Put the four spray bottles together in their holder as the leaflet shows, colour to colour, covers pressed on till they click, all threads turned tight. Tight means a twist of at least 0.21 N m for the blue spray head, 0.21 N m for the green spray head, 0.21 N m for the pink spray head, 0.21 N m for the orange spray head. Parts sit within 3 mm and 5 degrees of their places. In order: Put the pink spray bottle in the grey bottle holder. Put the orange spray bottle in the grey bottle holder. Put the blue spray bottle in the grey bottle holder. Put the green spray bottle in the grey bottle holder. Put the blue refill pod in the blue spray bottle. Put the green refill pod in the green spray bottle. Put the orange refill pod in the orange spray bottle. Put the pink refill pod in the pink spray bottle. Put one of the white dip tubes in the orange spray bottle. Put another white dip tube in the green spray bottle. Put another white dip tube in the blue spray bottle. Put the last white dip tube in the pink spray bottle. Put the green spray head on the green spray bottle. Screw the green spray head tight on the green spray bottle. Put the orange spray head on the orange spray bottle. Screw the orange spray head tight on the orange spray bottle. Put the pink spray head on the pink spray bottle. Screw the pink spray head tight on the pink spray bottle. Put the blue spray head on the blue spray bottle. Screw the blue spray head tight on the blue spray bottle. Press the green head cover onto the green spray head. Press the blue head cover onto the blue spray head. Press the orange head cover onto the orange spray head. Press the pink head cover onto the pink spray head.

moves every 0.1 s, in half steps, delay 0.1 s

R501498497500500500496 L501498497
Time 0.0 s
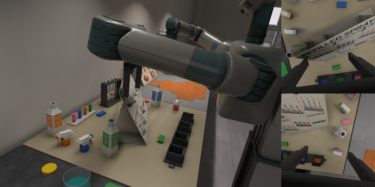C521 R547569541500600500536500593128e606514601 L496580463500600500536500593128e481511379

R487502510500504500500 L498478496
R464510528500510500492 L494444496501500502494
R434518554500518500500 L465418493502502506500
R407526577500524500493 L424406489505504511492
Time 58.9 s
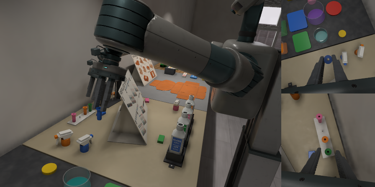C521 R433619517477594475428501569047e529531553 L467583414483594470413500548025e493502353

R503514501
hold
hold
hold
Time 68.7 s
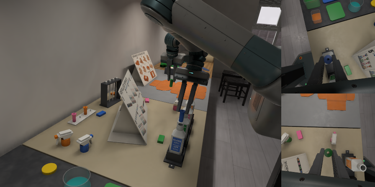C521 R557584538517594530588500452025e615505566 L550583424483594469412500548025e516487381

hold
hold
hold
hold
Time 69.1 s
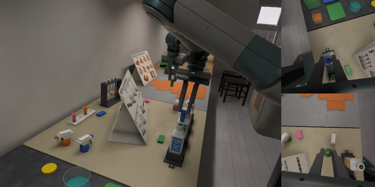C521 R557583537516594530588500452025e614505565 L550583423483594470412500548025e516487381

hold
hold
hold
hold
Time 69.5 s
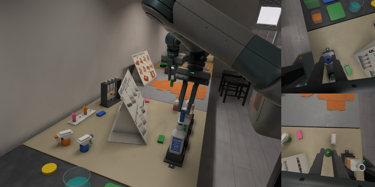C521 R557583537516594530588500452025e615505565 L550583424483594469412500548025e516486381

L498502496502498499500
L498506494504498498500
L497510493
L499516492
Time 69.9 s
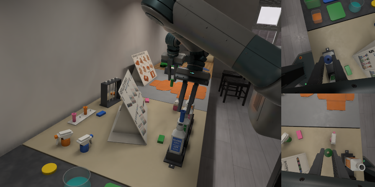C521 R557583537516594530588500452025e615505565 L550584423484594470412500548025e515487380

L499526494
L501536497
L501542497
L501544497
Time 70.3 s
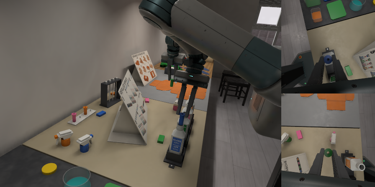C521 R557583537516594530588500452025e615505565 L549588423484594471412500548025e513491381

L503544497
L503540497
L503528497
L501516497
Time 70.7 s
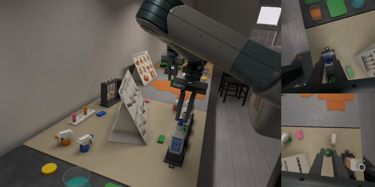C521 R557583537516594530588500452025e615505565 L550595423484594471412500548025e512495383

hold
hold
hold
L501500497500500500515
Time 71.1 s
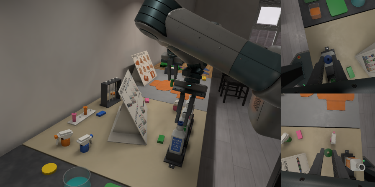C521 R557583537516594530588500452025e615505565 L550596423484594471412500548025e512496383

hold
hold
hold
L501492497
L498466496
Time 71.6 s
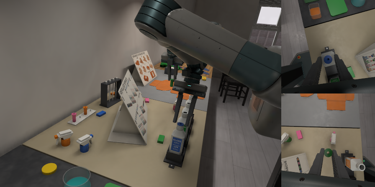C521 R557583537516594530588500452025e615505565 L549596423484594471412500548040e512496383

R501496493 L492434491501504502500e511454465
R504494468500494500500 L462408473501520502500e511440424
R505492435500490500500 L433398450500538500503e505444380
R506488393500482500500 L400406428500556500500e498464338
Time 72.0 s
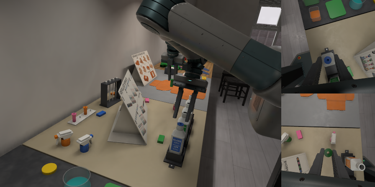C521 R557583536516594530588500453025e613504564 L547587421482594472414499552040e513488374

R507486362500478500500 L376418414500570500500e497486310
R509484342500474500500 L363432404498576501500
R510484335500472500500 L359436404499580503500
R511484332500470500500e391462414 L360438406499580503500
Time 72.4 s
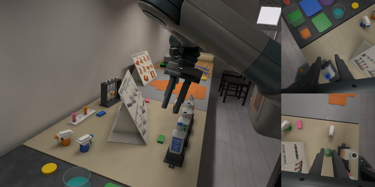C521 R558581516512594532593500464025e601499557 L528574409474595480438500578043e513488344

R513484331500470500500e388460400 L360440406499580503500
R512482330499470498500e387460387 L362444407497578503503
R512484330499472498500e391462377 L370456410497574503500
R509484329497472499500e395466366 L400488430497560503500
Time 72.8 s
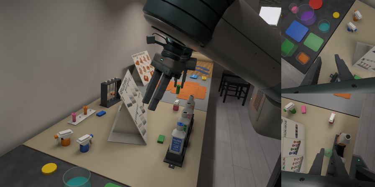C521 R559579490507594534598500479025e583492540 L506566395468595492475499597046e519495313

R511486332498472501500 L432520453499542503500
R513492338498472501500 L466530476
R513502351498474501500
R510524387497480499500 L497508499499504503500
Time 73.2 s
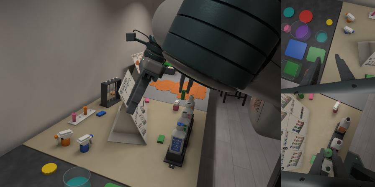C521 R560577464502594535600501494025e569488518 L495567387467594499497500600046e522502303

R507542425497486499500
R506540463e469524459
hold
hold
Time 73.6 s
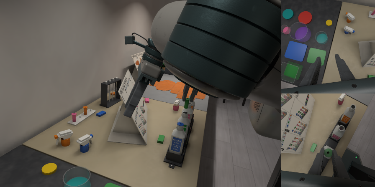C521 R561582452500594535600500501025e562491509 L495568387466594499498500600046e522503303

hold
hold
hold
hold
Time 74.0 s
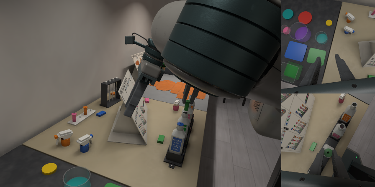C521 R561583452499594534600500502025e562491508 L495568387466594499498500600046e522503303

hold
R503498503 L504496505
R504498505 L505496507
hold
R504500505
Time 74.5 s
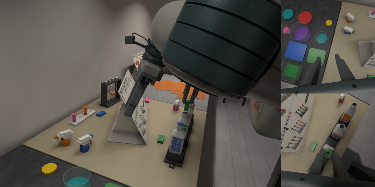C521 R561583452499594534600500502025e563491509 L495568387466594499498500600046e522502303

hold
hold
hold
R503508503
R506518504
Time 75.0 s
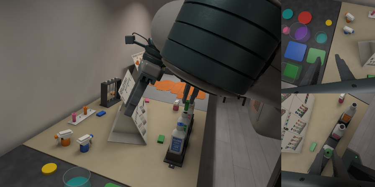C521 R561583452499594534600500502025e562491509 L495568388466594499498500600046e522502304

R506530504501498502500
R505538502
R503544501
R503546501500500500500
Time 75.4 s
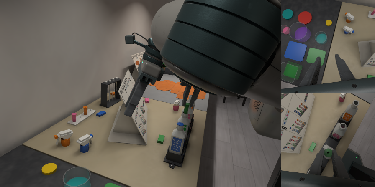C521 R562589453499594534600501502025e561494508 L495568388466594499498500600046e522502304

R503544501
R503540501
R503528501
hold
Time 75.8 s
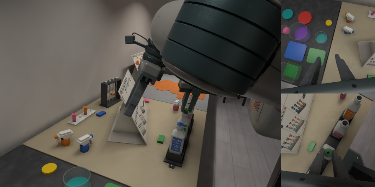C521 R562595453499594534600500502025e558499508 L495568388466594499498500600046e522502304

R503506501
hold
hold
hold
R503500501500500500515
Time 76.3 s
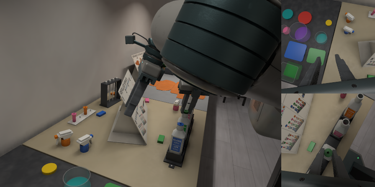C521 R562596453499594534600500502025e558500508 L495568388466594499498500600046e522502304

hold
hold
hold
R503482501
R501454502
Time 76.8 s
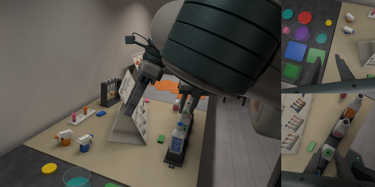C521 R561596453499594534600500502040e558500508 L495568388466594499498500600046e522502304

R483422507500492500500
R456396514500480500500e541438530
R422390527500466500503e546444541
R393396535500454500500e543462549
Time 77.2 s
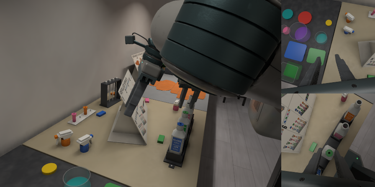C521 R558585454497594534600500508040e563492511 L495568388466594499498500600046e522502304

R372406542500446500500e536478550
R359414543501442502500
R354416545501440502500
R356418544501440502500
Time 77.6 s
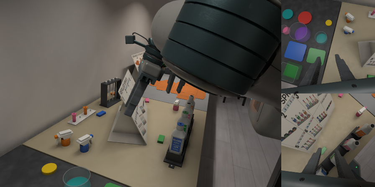C521 R538571459489594531594500534043e568489519 L495568388466594499498500600046e522502304

R356422544501440502503
R359428543501440502500
R379454537501448502500e502514514
R412494529501462502500
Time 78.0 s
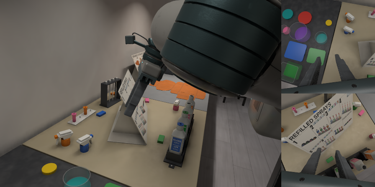C521 R516559466480594526579500562046e570490523 L495568388466594499498500600046e522502303

R449520518502476504500
R478524509
R491514504
hold
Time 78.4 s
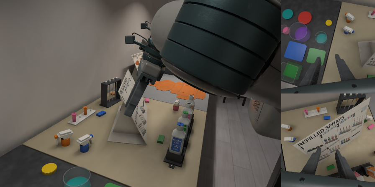C521 R507561468476594524570500572046e570493524 L495568388466594499498500600046e522502303

hold
R503500501500500500500
hold
B503499500
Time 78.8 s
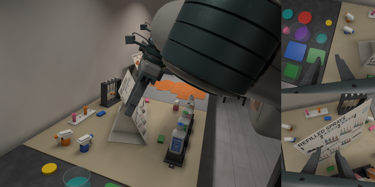C521 R507561468475594524569500572046e570493524 L495568388466594499498500600046e522502303

B512496500
R503498501 B524492500
B535489500
B543487500
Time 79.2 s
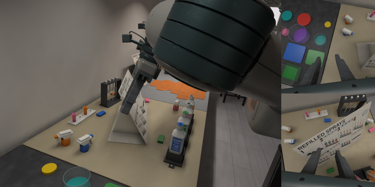C521 R500561473475594524569500572046e563494530 L489568393466594500498500600046e515502310

B547485500
B545485500
B539487500
B529491500
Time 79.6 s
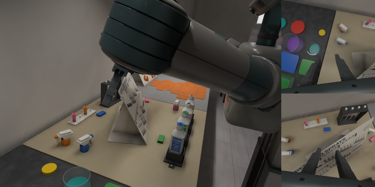C521 R484562487476594523569500572046e548493542 L472568406466594499498500600046e500502321

B518495500
hold
hold
hold
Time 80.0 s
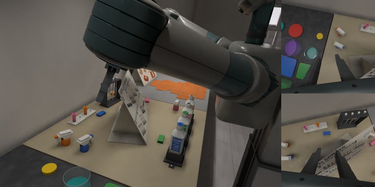C521 R481561489475594524569500572046e544493545 L469568408466594499498500600046e496502324

hold
hold
hold
hold
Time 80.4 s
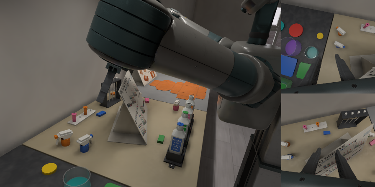C521 R481561489475594524569500572046e544493545 L469568409466594499498500600046e496502324

hold
hold
R478516509
R450538519
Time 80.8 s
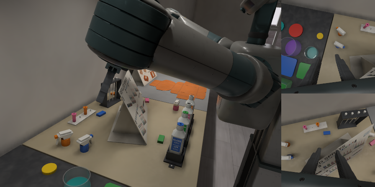C521 R481561489475594524569500572046e544493545 L470568408466594499498500600046e496502324

R413568531
R389586536
R378602539
R376610540 L503498501
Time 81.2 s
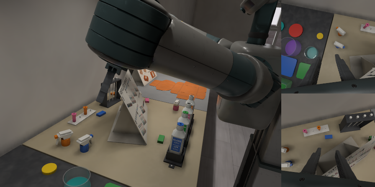C521 R465573494476594523569500572046e538503542 L469568409466594499498500600046e496502324

R378618541
R382624539
R384630539
R388634537
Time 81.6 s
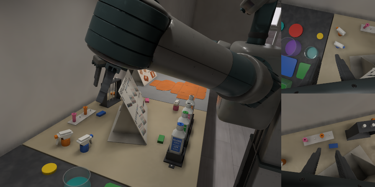C521 R447592500476594523570500572046e530517535 L469568408466594499498500600046e496502324

R396636536
R409634530
R434620524
R461600515
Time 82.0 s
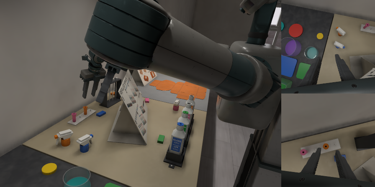C521 R431612504477594523570500572046e524533523 L469568408466594499498500600046e496502324

R482566508
hold
hold
hold
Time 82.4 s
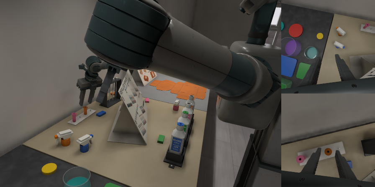C521 R429621505475594524569500572046e524539520 L469568408466594499498500600046e496502324

hold
hold
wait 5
R505512502
R506528504
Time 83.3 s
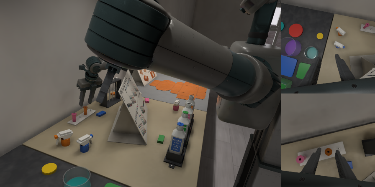C521 R429621505475594524569500572046e524540520 L469568408466594499498500600046e496502324

R506538504
R504538505
R503526503
hold
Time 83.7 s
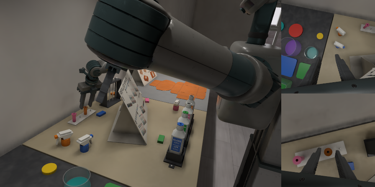C521 R429627506475594524569500572046e524543520 L469568408466594499498500600046e496502324

hold
hold
R504498500500500500476
hold
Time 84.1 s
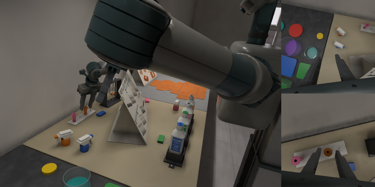C521 R429628506475594524569500572035e524544519 L469568408466594499498500600046e496502324

hold
hold
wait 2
R503464501
R503426501 L502500506
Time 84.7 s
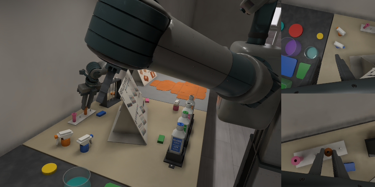C521 R429627506475594524569500572025e524543519 L469568408466594499498500600046e496502324

R505378502 L489512524
R512348502 L473526549
R525330502 L451546580
R539326505 L433560603
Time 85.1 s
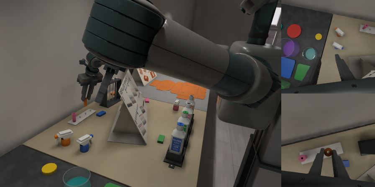C521 R430607506475594524569500572025e525531524 L466571414466594499498500600046e493503330

R561330511 L423570620e438528624
R583336512 L419574626e442530634
R607348515 L418576629
R626360514e567400586 L418576629
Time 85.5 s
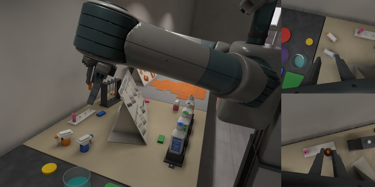C521 R440582507475594524569501572025e531514535 L453583432467594499498501600046e483507349

R640374516e574408588 L418578629
R649386517e583416588 L417576631
R658398519 L415576632
R665410521 L415576632
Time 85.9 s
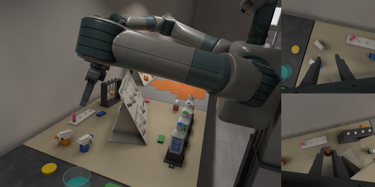C521 R461564509474594524569501572025e544500549 L440595452467594498498501600046e478514370

R673424522 L414576630
R677436522 L416578629
R681458521e598466576 L420580623
R681482521e597478574 L428584611502500504500
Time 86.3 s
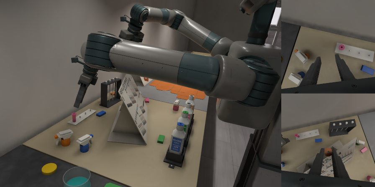C521 R487553513474594524569501572025e559492562 L427607472467594498498501600046e477525394

R662532518e581504568 L448582581
R637580515 L467576549
R595626509 L483554522
R555648502
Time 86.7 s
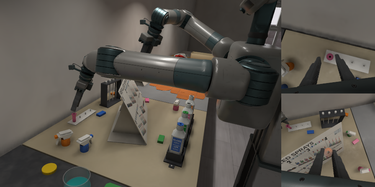C521 R509561516474594524569501572025e570494572 L420619482466594498498501600046e480536408

R528640499 L496512502
R514616496e476566510
R507574497
hold
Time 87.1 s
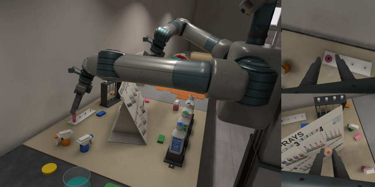C521 R512581516475594524569500572025e567505574 L420621483466594499498500600046e480537409

R505514496
hold
hold
hold
hold
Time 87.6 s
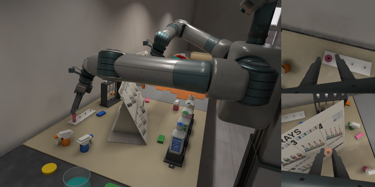C521 R512583516475594524569500572025e567506575 L420621483466594499498500600046e480537409

hold
R500498496 L503496497
L502496495
R499498494
R500498496
hold
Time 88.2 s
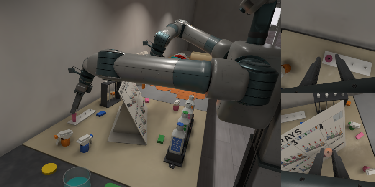C521 R512583516475594524569500572025e566506574 L420621482466594499498500600046e480536408

hold
L501512497
L501528497
L502540499
L502538499
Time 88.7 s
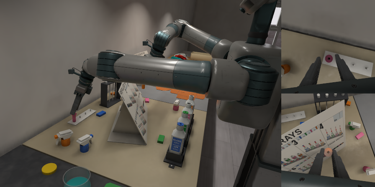C521 R512583516475594524569500572025e566506574 L420624482466594499498500600046e480538409

L502526499
hold
L501504497
hold
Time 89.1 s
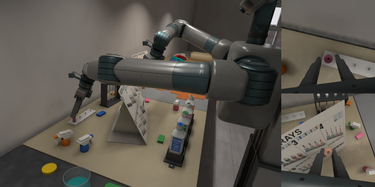C521 R512583516475594524569500572025e566506574 L420628482466594499498500600046e481541410

L501500497500500500476
hold
hold
hold
